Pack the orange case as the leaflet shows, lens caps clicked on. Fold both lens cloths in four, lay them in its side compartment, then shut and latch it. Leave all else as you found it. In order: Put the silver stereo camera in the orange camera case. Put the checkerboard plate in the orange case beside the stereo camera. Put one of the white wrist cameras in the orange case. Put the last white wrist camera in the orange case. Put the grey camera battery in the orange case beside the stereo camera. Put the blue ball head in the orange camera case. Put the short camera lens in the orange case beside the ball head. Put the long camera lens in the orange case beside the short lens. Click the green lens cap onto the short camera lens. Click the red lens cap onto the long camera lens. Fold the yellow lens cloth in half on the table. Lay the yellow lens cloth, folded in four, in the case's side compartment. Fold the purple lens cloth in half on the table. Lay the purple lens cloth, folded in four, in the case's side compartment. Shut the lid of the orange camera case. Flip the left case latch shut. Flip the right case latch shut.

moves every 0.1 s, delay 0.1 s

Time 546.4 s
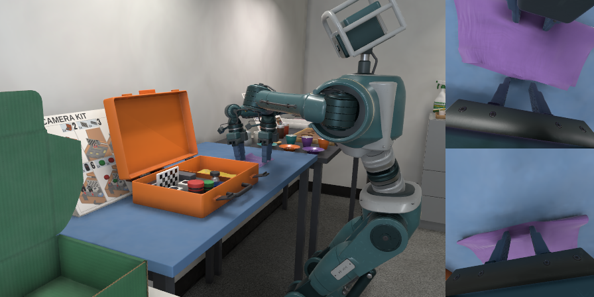C512 R522597665518598491544500590040e586539683 L549594655498600501543500590040e531523584

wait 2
R500501500
R499501500500499500500
R498501501
R497501501
R496501502
R496501502
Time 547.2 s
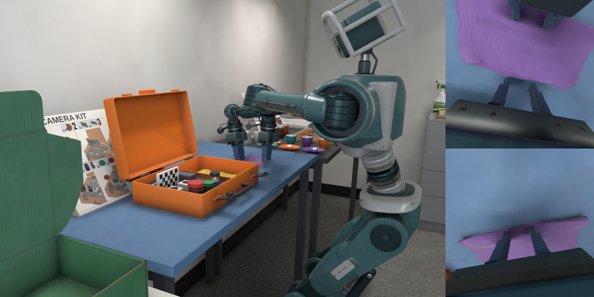C512 R522597665518598491543500590040e586539683 L549594655498600501543500590040e531523584

R496501502
R496501502
hold
hold
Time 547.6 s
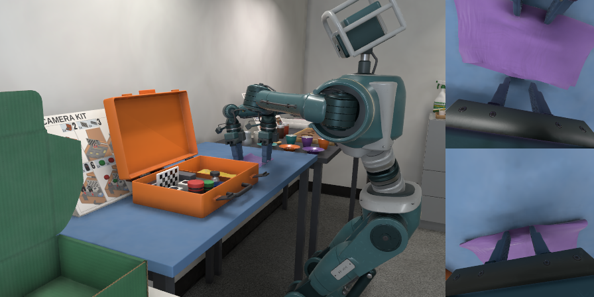C512 R520597666518598491543500590040e584538681 L549594655498600501543500590040e531523584

R499501501
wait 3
R500499500
R500496500501501500500
R501494500
R503494500
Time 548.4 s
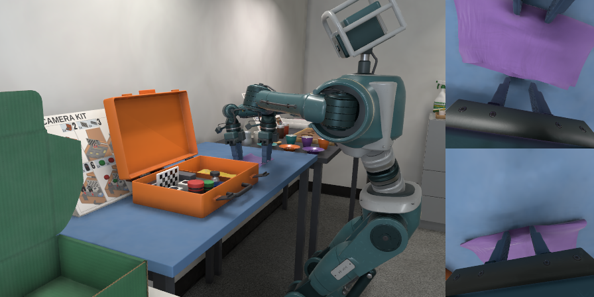C512 R520597666518598492544500590040e584538681 L549594655498600501543500590040e531523584

R505496499
R506498499
R508499499
R510500499
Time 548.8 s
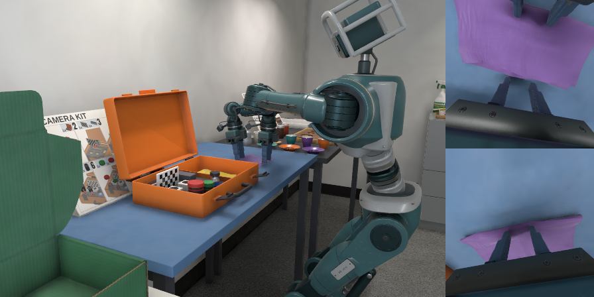C512 R522595665518598492544499590040e586537683 L549594655498600501543500590040e531523584

R511500498
R510500498
R508500499
R507501499
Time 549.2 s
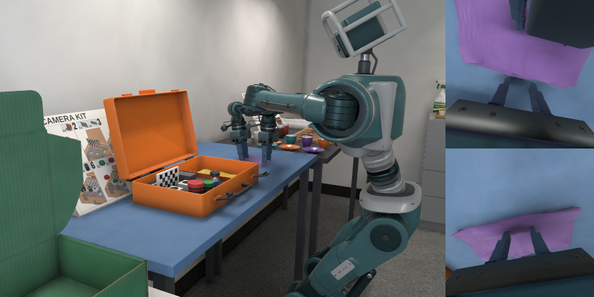C512 R526595665518598492544499590040e590538686 L549594655498600501543500590040e531523584

R505503499
R503505499
R501505500
R501504500
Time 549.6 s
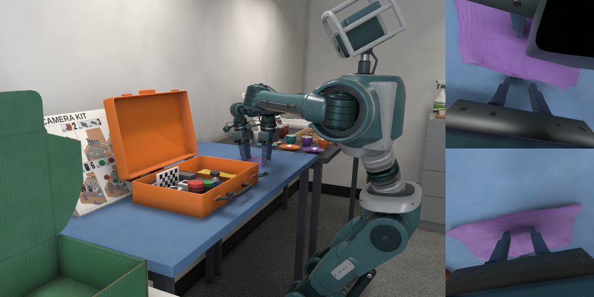C512 R529596665518598492544499590040e591538688 L549594655498600501543500590040e531523584

R500503500
R500502500
R500502500
R500503500
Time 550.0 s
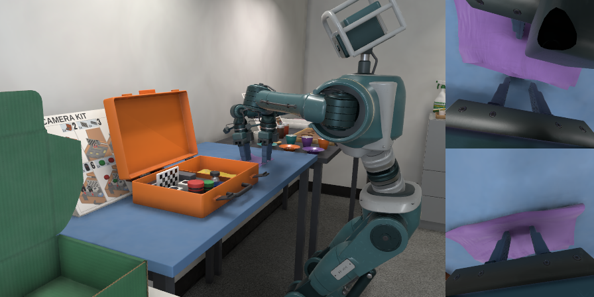C512 R529597665518598492544499590040e591539688 L549594655498600501543500590040e531523584

R499503501
R498503502
R497503502
R496503502
R496503503
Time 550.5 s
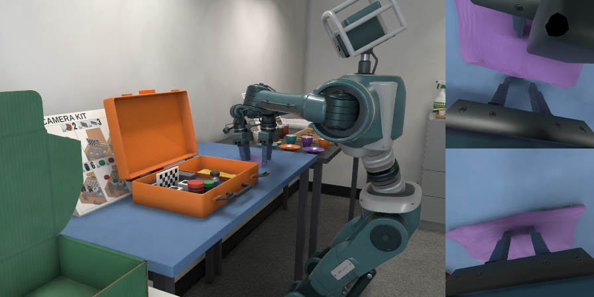C512 R528597665518598491544500590040e591539687 L549594655498600501543500590040e531523584

R496503503
R496503502
R496503502
hold
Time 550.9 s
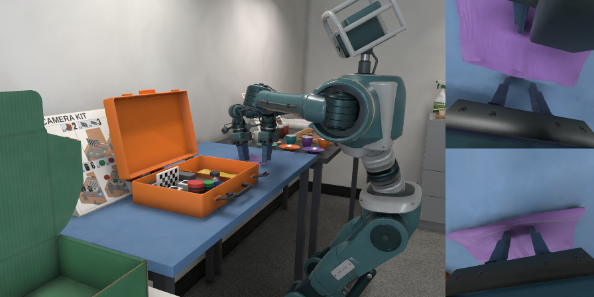C512 R527597665518598491544500590040e590539686 L549594655498600501543500590040e531523584

hold
hold
L498502502
L496503503500500499500
L496504503
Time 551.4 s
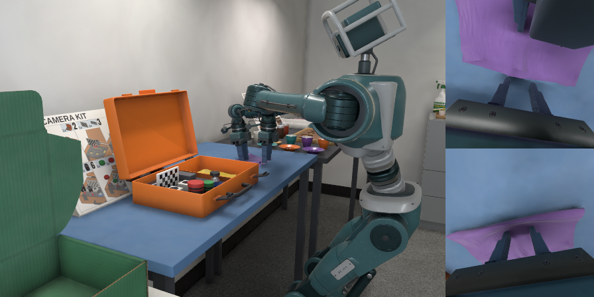C512 R526597666518598491544500590040e589539686 L548594655498600501543500590040e531523584

L496504502
L497505502
L497505501
L498505501
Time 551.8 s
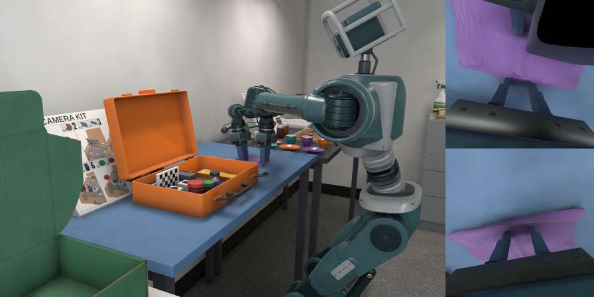C512 R526597666518598491544500590040e589539686 L547596656499600501544500590040e532525584

hold
L500502500
L500502500
L500503500
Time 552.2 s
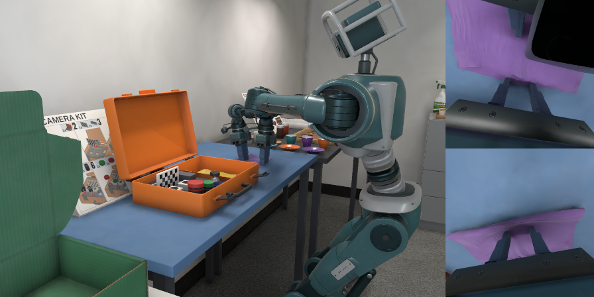C512 R526597666518598491544500590040e589539686 L546597656499600501543500590040e532525584

hold
hold
L499502500
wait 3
R500499501
R500495501
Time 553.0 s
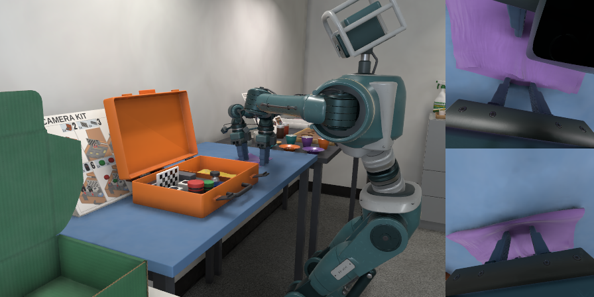C512 R526597666518598492544500590040e589539686 L546598656499600501544500590040e532526584

R499491500
R496489500
R492491501
R489494502
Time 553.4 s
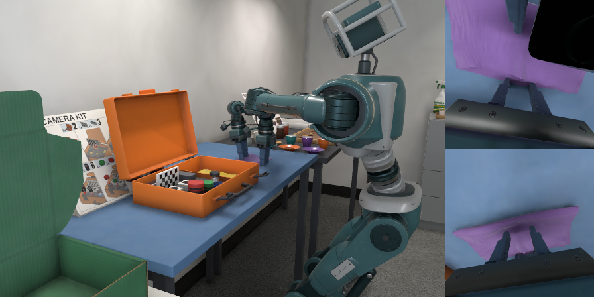C512 R525593666518598492544499590040e589537686 L546598656499600501544500590040e532526584

R488499501
R489503501
R493506501
R497508500
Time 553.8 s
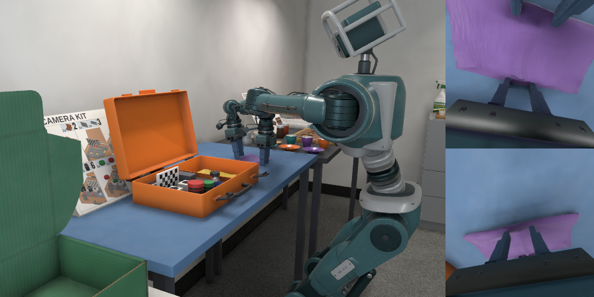C512 R520593666518598492544499590040e585536683 L546598656499600501544500590040e532526584

R500508499
R500507500
R500506501
hold
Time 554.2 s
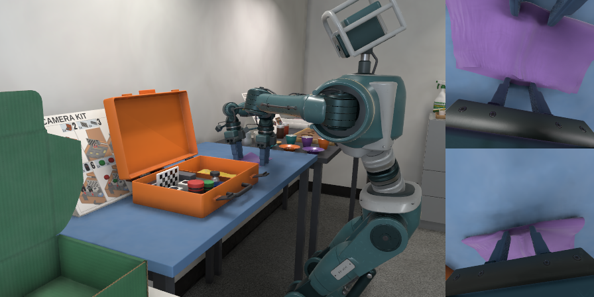C512 R520596666518598492544500590040e584538682 L546598656499600501544500590040e532526584

R500504501 L500503500
R500504501
R500505500
R500504500
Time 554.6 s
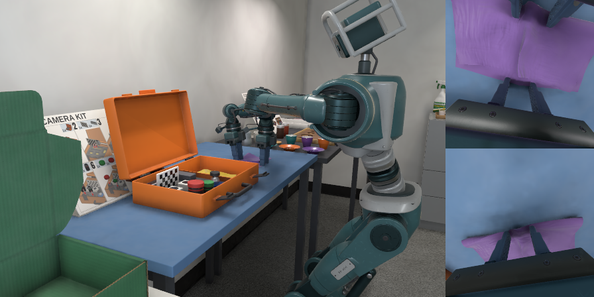C512 R520597666518598492544500590040e584538682 L546598656499600501543500590040e532526584

hold
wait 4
R500503500499500500500 L500503500499500499500
hold
R500503500499500500500
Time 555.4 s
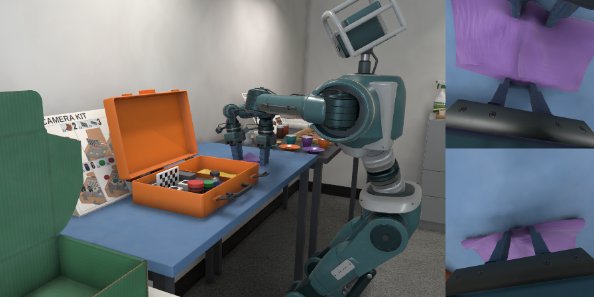C512 R520597666517598491544501590040e584539682 L547598656499600500543500590040e532526584

hold
hold
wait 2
R500503500500500500495 L499503500500500500495
hold
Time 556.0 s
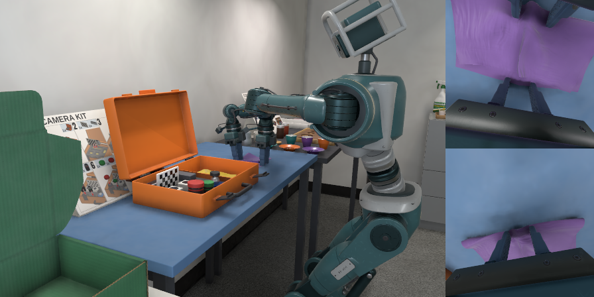C512 R520597666517598491544501590040e584539682 L546598656499600501543500590040e532526584

R500503501500500500495
L500503500500500500495
R501503501500500500495
L500503500499500500495
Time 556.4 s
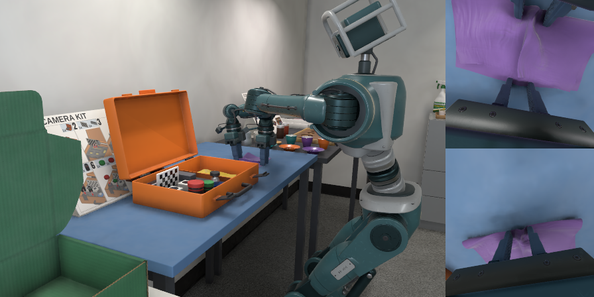C512 R520597666517598491544501590028e584539682 L546598656499600501543500590032e532526584

R500503500500500499495
L500503500500500500495
R500503500500500500495
L499503499500500499495
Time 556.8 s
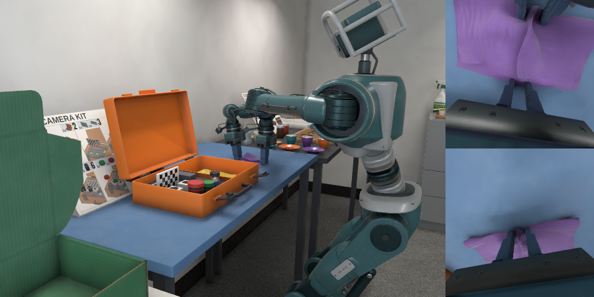C512 R520597666517598491544501590020e584539682 L547598657499600501543500590023e532526585

R500503500499500500495
L500503500499500500495
R500503500500500500495
L500503500500501500496
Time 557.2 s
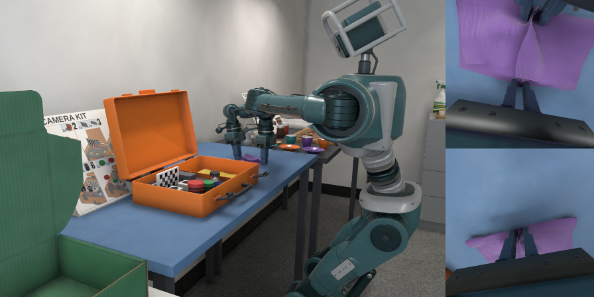C512 R520597666517598490544501590013e585539682 L546598657499600501543500590014e532526584

R500503501500500500496
L500503500500500499497
R500504501500500500497
L500503500499500500497
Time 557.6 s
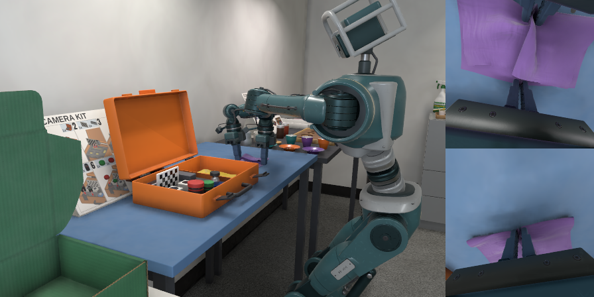C512 R520597666517598490544501590006e585539682 L546598657499600501544499590006e532526584

R500503501500500500497
hold
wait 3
R500504501500500500505
hold
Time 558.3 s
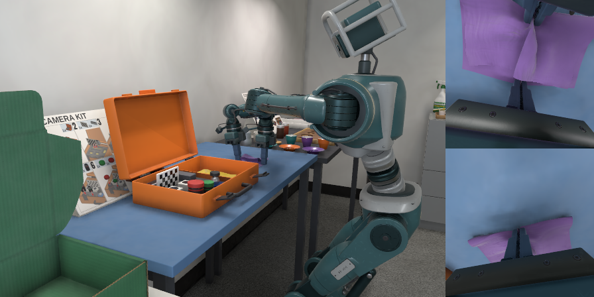C512 R520597666517598490544501590003e585539682 L546598657499600501544500590003e532526585

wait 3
R500502501 L501502500
R500501501 L501501500
R500500501 L501499500
R500498501 L501497500
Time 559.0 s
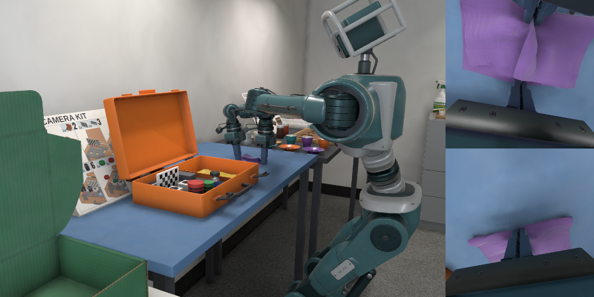C512 R520597666517598490544502590004e585539682 L546597657499600500544500590002e532526585

R499494501 L501495500
R499492500 L500493499
R499491500 L500491499
R500490500 L501490500
